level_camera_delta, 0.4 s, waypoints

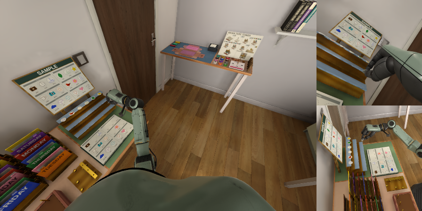R -356 585 564, -61 73 31, -61 -68 41, 0, tips 19 48 148, 23 64 150, 8 52 82, -13 48 73. Base. Camera 722, 0 75 66, 100 0 0

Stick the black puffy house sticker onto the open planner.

R555529436493501487500t501507498i501491497m500500495r500502496 B500500500
